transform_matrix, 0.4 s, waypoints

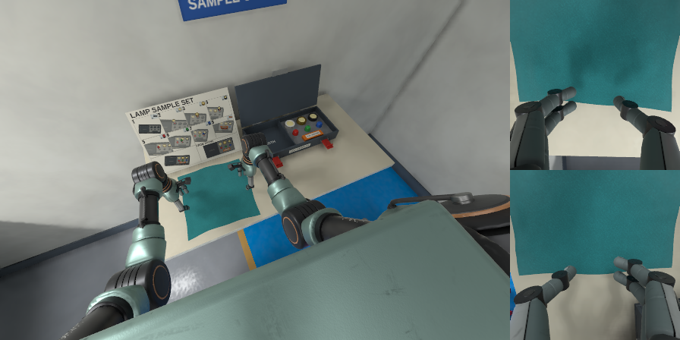R 540 -133 51, 2 16 -99, 100 -1 2, 54, tips 0 -36 146, 12 35 147, -12 35 146. L 537 127 51, 3 -19 -98, -100 0 -3, 53, tips 0 36 146, 12 -35 146, -12 -35 146. Base. Head -20 57. Camera 119 -24 808, 51 -19 -84, -34 -94 0
right matrix: 0.002 1.000 0.024 0.540 0.986 -0.006 0.164 -0.133 0.164 0.024 -0.986 0.051; gripper: 0.054; thumb: 0.000 -0.036 0.146; index: 0.012 0.035 0.147; middle: -0.012 0.035 0.146
left matrix: -0.005 -0.999 0.032 0.537 -0.983 -0.001 -0.185 0.127 0.185 -0.033 -0.982 0.051; gripper: 0.053; thumb: 0.000 0.036 0.146; index: 0.012 -0.035 0.146; middle: -0.012 -0.035 0.146
base: 0.000 0.000 0.000
head: -0.350 0.998

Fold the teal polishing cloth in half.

right matrix: 0.004 1.000 0.026 0.541 0.994 -0.007 0.110 -0.133 0.110 0.025 -0.994 0.018; thumb: 0.000 -0.036 0.145; index: 0.012 0.035 0.146
left matrix: -0.011 -0.999 0.031 0.539 -0.991 0.006 -0.136 0.126 0.136 -0.033 -0.990 0.018; gripper: 0.054; index: 0.012 -0.035 0.147; middle: -0.012 -0.035 0.147
base: 0.001 0.000 0.000
